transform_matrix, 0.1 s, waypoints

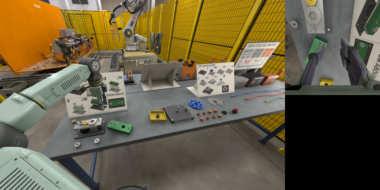R 736 96 146, 0 -1 -100, 100 -7 0, 40. Base. Camera 241 -23 533, 79 -22 -57, -26 -96 0
matrix: 0.068 0.998 0.001 0.736 0.998 -0.068 -0.005 0.096 -0.005 0.001 -1.000 0.146; gripper: 0.040
base: 0.000 0.000 0.000

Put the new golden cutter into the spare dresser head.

matrix: 0.053 0.999 0.003 0.747 0.999 -0.053 0.001 0.155 0.001 0.003 -1.000 0.146
base: 0.000 0.001 0.000
